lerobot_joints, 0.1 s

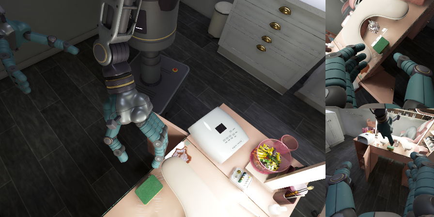R joints 28 56 14 94 44 58 -59, 690 -33 1016, 2 94 -33, 99 3 14, 202, tips 0 -119 232, 37 116 235, 0 116 235, -37 116 235. L joints 2 49 -11 106 69 -37 22, 791 434 918, 43 49 -76, 42 -85 -31, 99, tips 0 66 232, 37 -62 235, 0 -62 235, -37 -62 235. Torso joints 173. Camera 930 566 1534, -47 -21 -85, -48 87 5
{"right_j1.pos": 28.1, "right_j2.pos": 55.8, "right_j3.pos": 13.8, "right_j4.pos": 93.6, "right_j5.pos": 44.0, "right_j6.pos": 58.4, "right_j7.pos": -59.0, "right_grip.pos": 100, "right_thumb_x.pos": 0.0, "right_thumb_y.pos": -119.0, "right_thumb_z.pos": 232.1, "right_index_x.pos": 36.8, "right_index_y.pos": 116.3, "right_index_z.pos": 234.7, "right_middle_x.pos": 0.0, "right_middle_y.pos": 116.3, "right_middle_z.pos": 234.7, "right_ring_x.pos": -36.8, "right_ring_y.pos": 116.3, "right_ring_z.pos": 234.7, "left_j1.pos": 1.8, "left_j2.pos": 49.4, "left_j3.pos": -10.6, "left_j4.pos": 105.7, "left_j5.pos": 69.3, "left_j6.pos": -37.1, "left_j7.pos": 21.6, "left_grip.pos": 49, "left_thumb_x.pos": 0.0, "left_thumb_y.pos": 65.5, "left_thumb_z.pos": 232.0, "left_index_x.pos": 36.8, "left_index_y.pos": -61.8, "left_index_z.pos": 234.7, "left_middle_x.pos": 0.0, "left_middle_y.pos": -61.8, "left_middle_z.pos": 234.7, "left_ring_x.pos": -36.8, "left_ring_y.pos": -62.2, "left_ring_z.pos": 234.7, "t1.pos": 173.4}

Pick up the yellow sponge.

{"right_j1.pos": 28.0, "right_j2.pos": 55.8, "right_j3.pos": 13.8, "right_j4.pos": 93.5, "right_j5.pos": 43.9, "right_j6.pos": 58.5, "right_j7.pos": -58.9, "right_grip.pos": 100, "right_thumb_x.pos": 0.0, "right_thumb_y.pos": -119.0, "right_thumb_z.pos": 232.1, "right_index_x.pos": 36.8, "right_index_y.pos": 116.3, "right_index_z.pos": 234.7, "right_middle_x.pos": 0.0, "right_middle_y.pos": 116.3, "right_middle_z.pos": 234.7, "right_ring_x.pos": -36.8, "right_ring_y.pos": 116.3, "right_ring_z.pos": 234.7, "left_j1.pos": -1.1, "left_j2.pos": 54.8, "left_j3.pos": -10.3, "left_j4.pos": 100.9, "left_j5.pos": 75.4, "left_j6.pos": -45.3, "left_j7.pos": 25.8, "left_grip.pos": 49, "left_thumb_x.pos": 0.0, "left_thumb_y.pos": 65.4, "left_thumb_z.pos": 231.9, "left_index_x.pos": 36.9, "left_index_y.pos": -62.0, "left_index_z.pos": 234.8, "left_middle_x.pos": 0.0, "left_middle_y.pos": -62.0, "left_middle_z.pos": 234.8, "left_ring_x.pos": -36.9, "left_ring_y.pos": -62.5, "left_ring_z.pos": 234.8, "t1.pos": 173.4}
